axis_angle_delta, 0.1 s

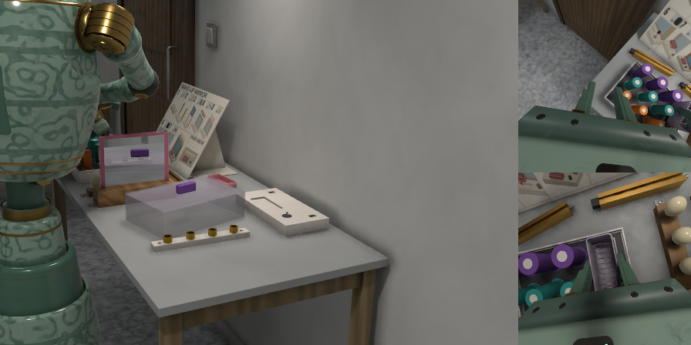R 464 8 93, 34 -33 -88, -71 -71 -1, 41. L 544 293 203, 60 -17 -78, -25 -97 1, 34. Base. Camera -1317 -1070 634, 91 29 -28, 31 -95 3

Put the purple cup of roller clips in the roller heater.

right position: -0.2 -0.3 -0.5; rotation: 0.85 -0.52 0.00 4.5; gripper: 3.8
left position: 0.0 0.0 0.0
base: 0.0 0.0 0.0
